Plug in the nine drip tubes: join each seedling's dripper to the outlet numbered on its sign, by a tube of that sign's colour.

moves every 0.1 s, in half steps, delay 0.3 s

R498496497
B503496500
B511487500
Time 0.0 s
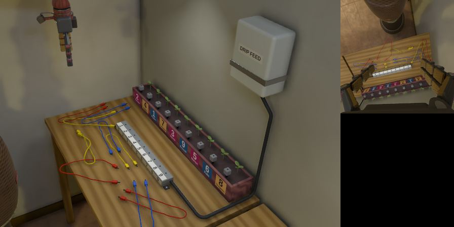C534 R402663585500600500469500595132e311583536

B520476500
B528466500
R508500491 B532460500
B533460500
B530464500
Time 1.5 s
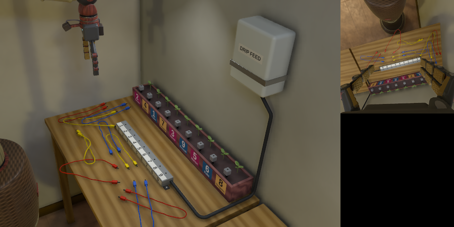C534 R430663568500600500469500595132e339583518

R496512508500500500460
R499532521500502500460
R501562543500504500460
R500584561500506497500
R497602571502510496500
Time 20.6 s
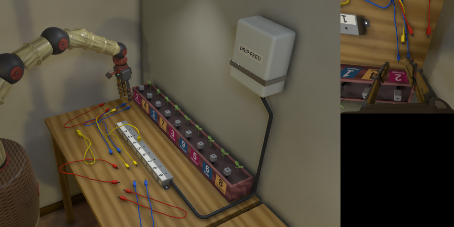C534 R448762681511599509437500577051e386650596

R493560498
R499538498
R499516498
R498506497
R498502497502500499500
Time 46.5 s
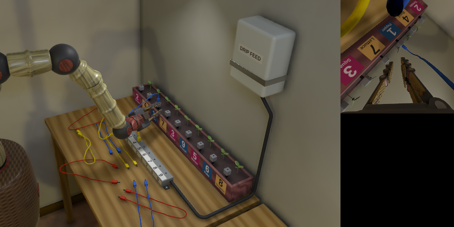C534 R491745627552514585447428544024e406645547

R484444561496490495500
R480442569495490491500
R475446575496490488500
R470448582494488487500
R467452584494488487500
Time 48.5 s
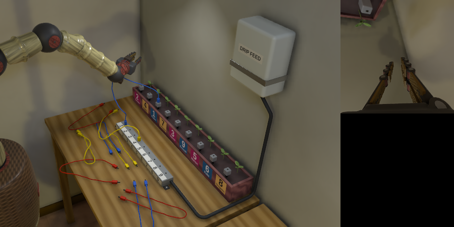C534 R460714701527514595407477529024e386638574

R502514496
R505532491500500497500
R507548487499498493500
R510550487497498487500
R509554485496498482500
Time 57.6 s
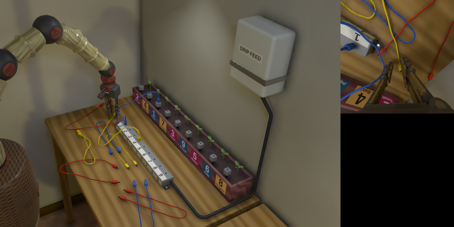C534 R434776660506599513410500544025e383636588

hold
hold
R491494489500506500497
R484488480500516500500
R476486466500536500500
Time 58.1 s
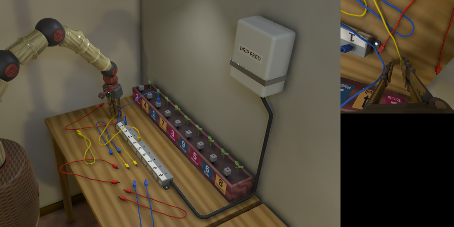C534 R436777662508599513416500555025e384639590

R474484451500554500500
R480490439498564501500
R492494438498564501500
R506498447498552501500
R517498464500534500500
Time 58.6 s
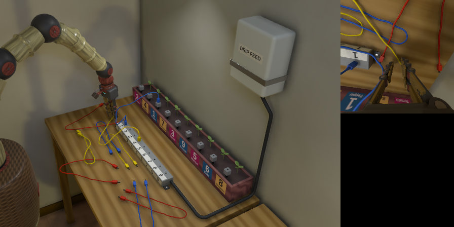C534 R432776656511599510433500574022e381633587

R518500484500516500500
R515500496
R508498501
Re514506517
Re512504516
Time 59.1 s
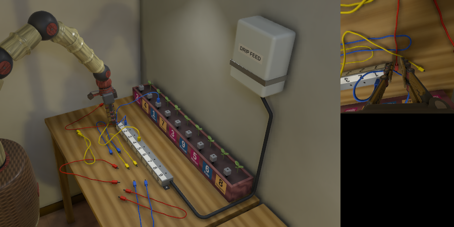C534 R434776645513599506467499594022e382630583

hold
hold
hold
R499506496500504500500
R500514497499508498500
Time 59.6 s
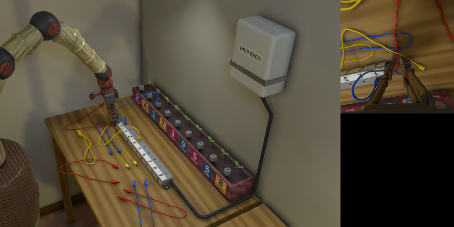C534 R435776645513599505467499594022e383630584

R500518497
R499514498500502500500
R499506498
R499508498501500502478
hold
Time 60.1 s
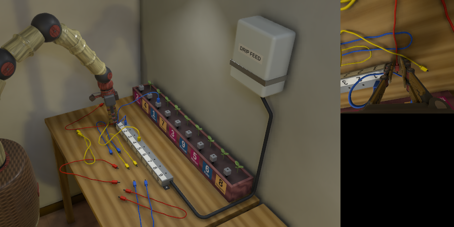C534 R435779645514599504470500595022e383633585

hold
hold
hold
hold
hold
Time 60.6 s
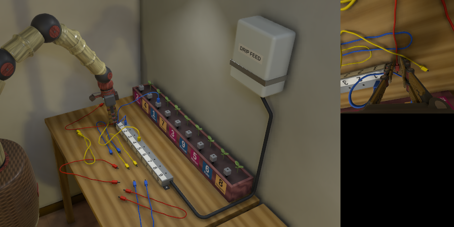C534 R435779645514599503471501596019e383633586

hold
hold
hold
hold
hold
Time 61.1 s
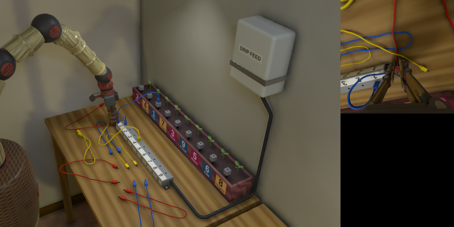C534 R435779645514599504470500596012e383633586

R498496497
R498486497498498501500
R492458496494494499500
R485430494489486496500
R467430488473470491500
R455448482455456487500
R461464482446448484500
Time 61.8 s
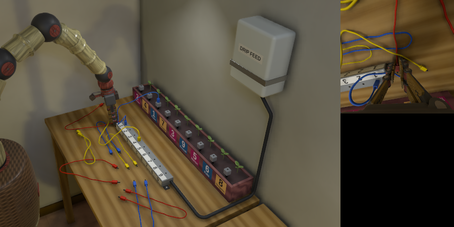C534 R435777645514599503468502595011e382631585

R474466483446446484500
R483466478445444485500
R490462477446444484500
R494462477446446484500
R497464474446446484500
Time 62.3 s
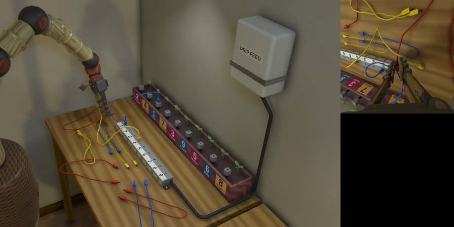C534 R426763642529592475438538568011e370628591

R503468472445444482500
R507470469445444482500
R510472467446444484500
R514474466446446484500
R517480464446446484500
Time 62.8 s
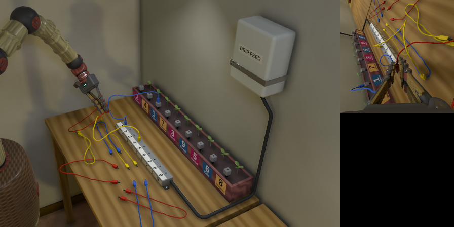C534 R425755636559568457426567504011e360631597

R522488463446444484500
R524498463446444484500
R526508465449446484500
R527520469449446484500
R529530475446446484500
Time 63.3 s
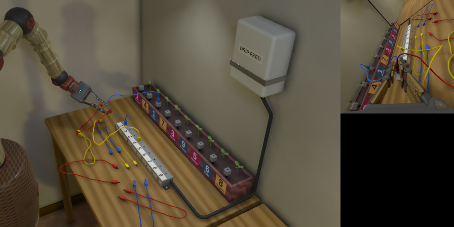C534 R430749627587538468451561438011e354633598

R531538481446444484500
R536540484450446486500
R553538494460456488500
R570532501470468491500
R563522506483482495500
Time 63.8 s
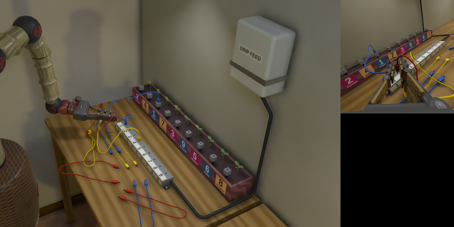C534 R437756620599516503500523403011e362642599

R542512505
R521504504
R507502499500500500500
hold
R502498496
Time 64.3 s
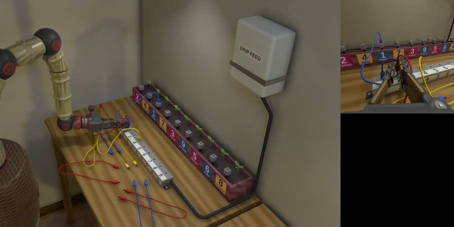C534 R452764621596513525525499403011e379651594

hold
hold
R490494487
R481494476
R478494462
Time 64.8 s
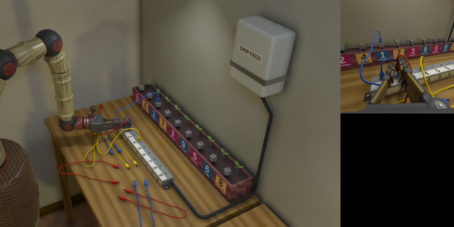C534 R453765622596513525525499403011e380652594

R482496451
R499498450
R516498462
R530498487
R530496512
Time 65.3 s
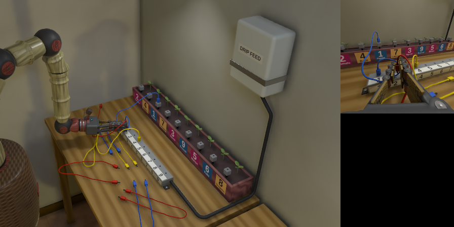C534 R449764615596513525525499403011e380651593

R518496532
R502494544
R489496541
R488496533
R491496517
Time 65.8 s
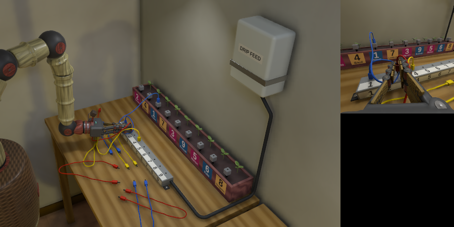C534 R455764614596513525525499403011e384652591

R496496508500498500500
hold
hold
hold
R487490500
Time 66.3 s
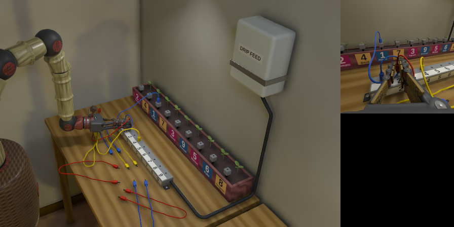C534 R454764622596513525525499403011e380652594

R478480502503500500500
R470464501503502500500
R470450498
R475438494
R487432490
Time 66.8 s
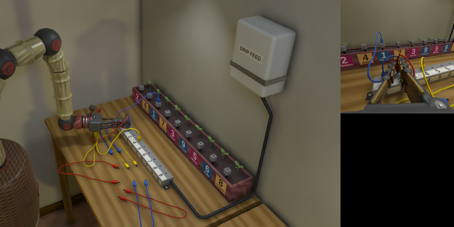C534 R451763622596513526526500403011e378650594

R507436487
R529446485
R546472484
R550498486
R537530489
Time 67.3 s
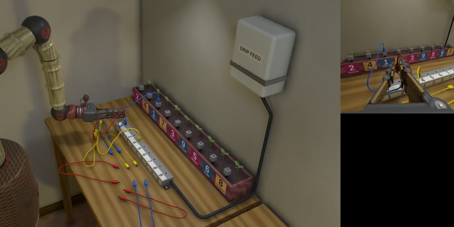C534 R447748621596513525525500403011e372636589

R519554492
R499566498
R487564506
R480550510
R480534513
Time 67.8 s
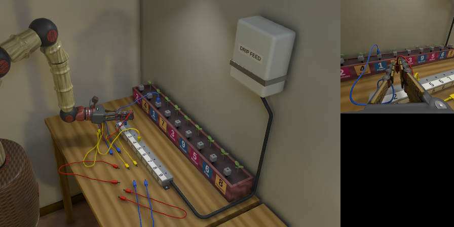C534 R458751618596513525525500403011e381640586

R483516511
R489506506
R494500502
hold
Re516500520
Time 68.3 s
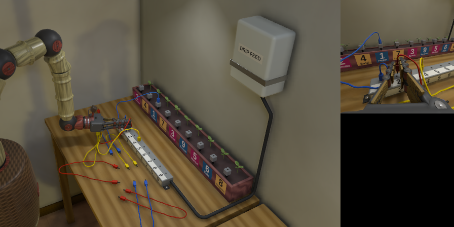C534 R454764621596513525525500403011e380652593

hold
hold
hold
hold
hold
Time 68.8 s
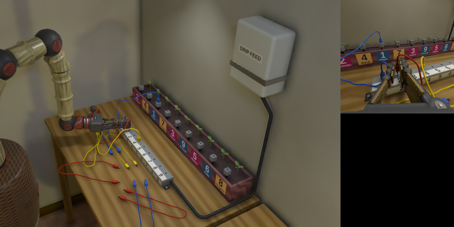C534 R453764622596513525525500403011e380652594

hold
hold
hold
hold
hold
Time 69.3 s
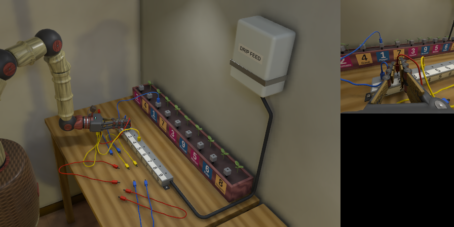C534 R453764622596513525525500403011e380652594

R500500497
R500504497499498498500
R500506497
R500506497
R499506498
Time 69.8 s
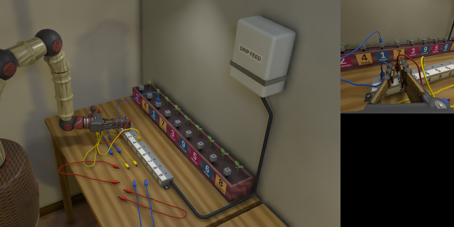C534 R453765622596513525525500403011e380652595

R499506498
R499506498
R499510498
R499510498500500503500
hold
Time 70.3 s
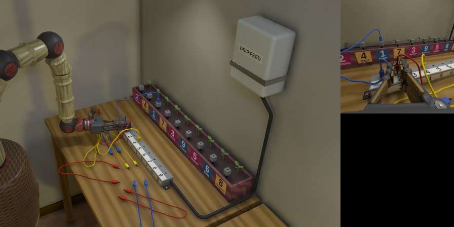C534 R454767622596512525526499403011e381655595

R500508497
Re511506517
hold
hold
R500508497
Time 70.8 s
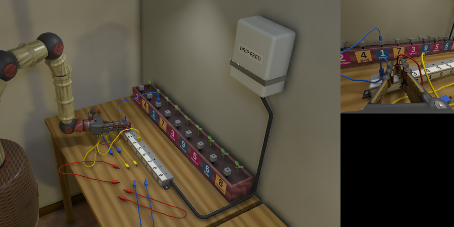C534 R453768622596512525525499403011e381656596

R499512498
R499518498
R500520497
R500522497
R502522499
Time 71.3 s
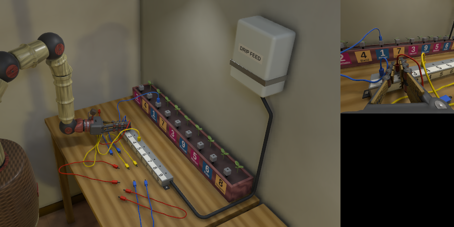C534 R453768622596512525525499403011e382657597

R502518499
hold
hold
R500510497
R500504497
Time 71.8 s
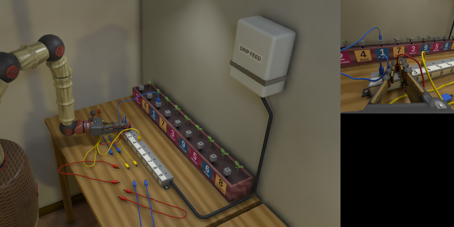C534 R453769622596511525525499403011e382659597

R500498497
R500492497
hold
R499492498
hold
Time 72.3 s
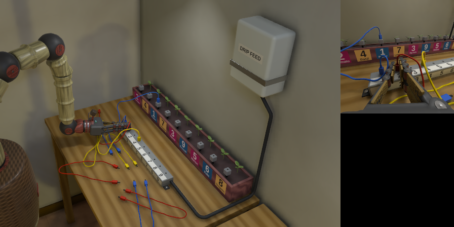C534 R453769622596513525525499403011e382657597

hold
hold
R499494498502500499512
hold
hold
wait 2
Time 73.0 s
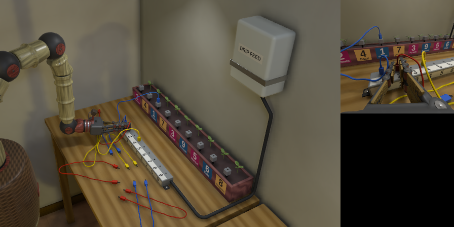C534 R453769622596514525526499403011e382656597

hold
R498500497
R491498495
R480494490
R451486483
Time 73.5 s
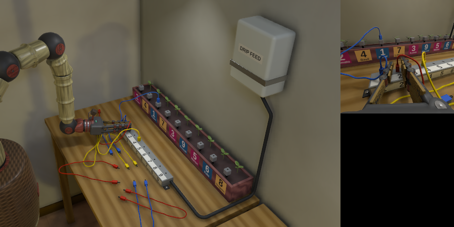C534 R453769622596513525526500403024e382656597

R424478478502504503500
R424462481512518519500
R439448487523532535527
R461442495530542548500
R474448503532546554500
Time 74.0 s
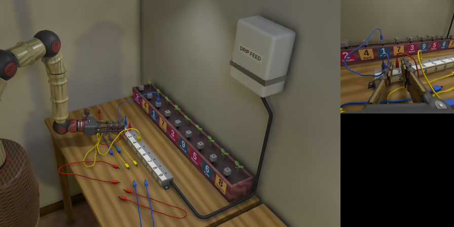C534 R444767619596514525525500403024e375654599

R481454515532546554500
R480462526532546554500
R480470536534546552500
R481478540534546552500
R482486539534544552500
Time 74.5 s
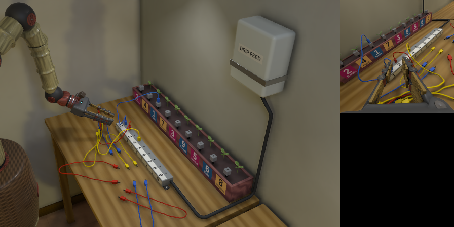C534 R433755619587549500484528405035e360622588

R484492538534544552500
R486496537534542552500
R486498537534542552500
R486502537534544550500
R486506537534544550500
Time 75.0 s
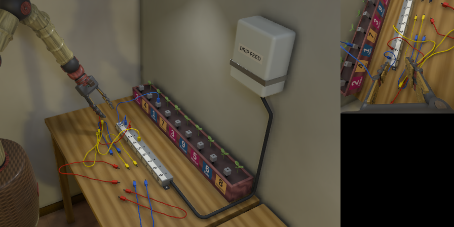C534 R428751629552585491434533433051e362610578

R478514537531540546500
R475520540527532540500
R475522533518520526500
R479518522
R486508508
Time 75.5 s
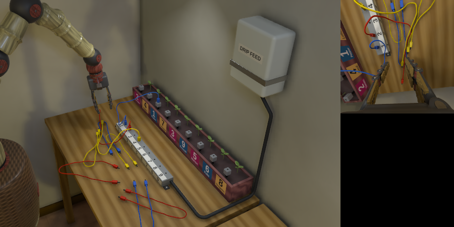C534 R423753639509599507404510473051e373611574

hold
R500496497
hold
hold
hold
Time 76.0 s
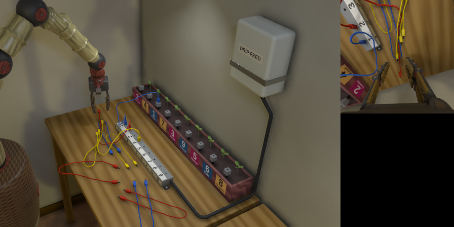C534 R419758644498599514402501481051e376614576

R499514496500500500471
R500534490
R501564489
R502578493501498502500
R501572494
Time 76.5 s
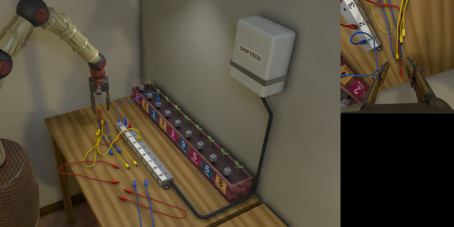C534 R419759644498599514402501481051e377615576

R498548497
R496524498
R495510497
R499502498
hold
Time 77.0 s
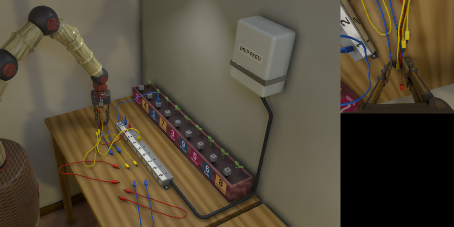C534 R420777643497599514402499481029e383625582

hold
R499498498500500500478
hold
hold
hold
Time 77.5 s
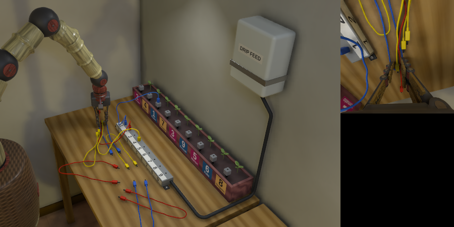C534 R420779643497599514402500481022e383627583

hold
hold
hold
hold
hold
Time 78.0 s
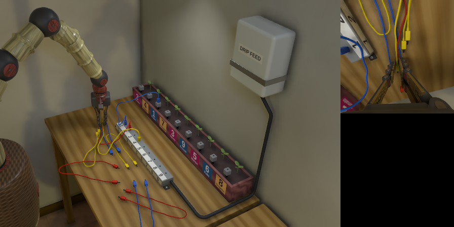C534 R420779643497599514402499481012e383627583

hold
R500484497
R500468497
R498452501
R497448502
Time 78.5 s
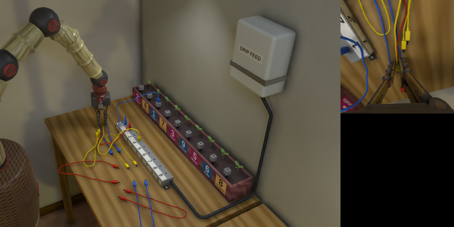C534 R420779643497599514402499481012e383627583

R498464501
hold
R499498498
hold
hold
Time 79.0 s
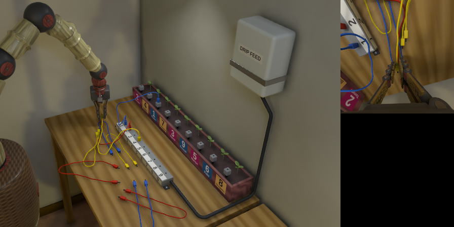C534 R420769644497599514402500481012e380621580

hold
R498490497
R500478497
R503452500499498498500
R505426503495494494500
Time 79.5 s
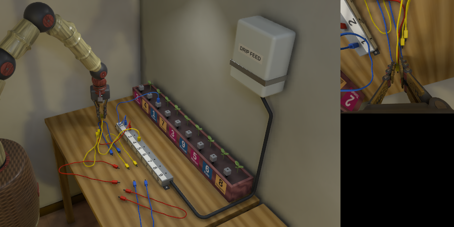C534 R420769644497599514402500481012e380621580

R512398509488484481500
R521388514475474469500
R531392524467466458500
R540408532462462448500
R551422536461458444500
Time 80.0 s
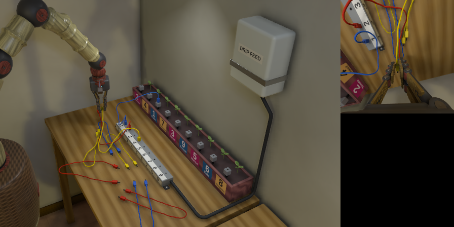C534 R421755645502599510403505475012e375614576

R561432539461458444500
R567444539461458444500
R571452541461458444500
R576464542461456444500
R579474542461456444500
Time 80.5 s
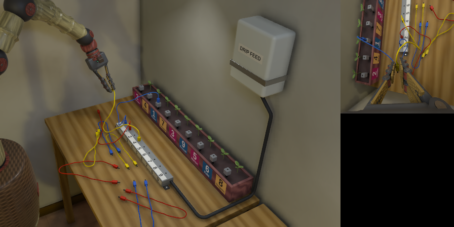C534 R433732653545588486427528438012e363613583

R582484543461456444500
R583492541461456444500
R589510542462458446500
R591532541467462452500
R570562531477472467500
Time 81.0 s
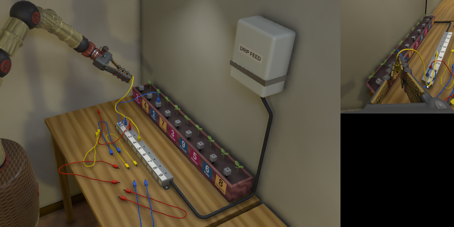C534 R454723665586549486471524407012e363626596

R542580518487482480500
R516568508
R502548499498496497500
R498526494
R498512494
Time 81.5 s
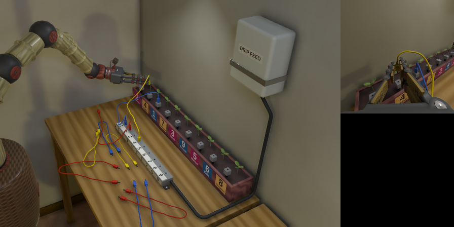C534 R475734675599515503503504400012e373650605

R499504496
R500500497
hold
hold
hold
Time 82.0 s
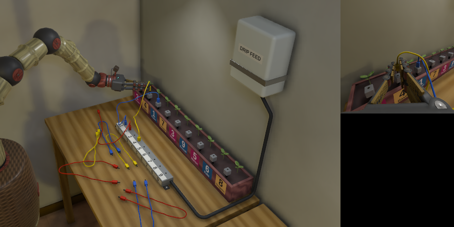C534 R475742675599514505505503400012e375656607

hold
hold
hold
hold
hold
